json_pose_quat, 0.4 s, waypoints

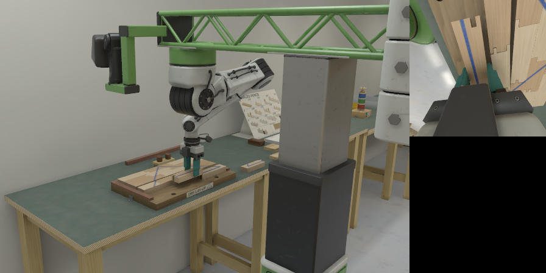R 626 -281 73, 0 1 -100, 100 2 0, 41. Base. Camera -564 865 677, 67 -69 -26, -72 -70 1
{"arm": {"position": [0.626, -0.281, 0.073], "rotation": [0.002, -0.699, -0.716, -0.003], "gripper": 0.041}, "base": [0.000, 0.000, 0.000]}

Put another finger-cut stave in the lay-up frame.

{"arm": {"position": [0.626, -0.283, 0.066], "gripper": 0.031}}
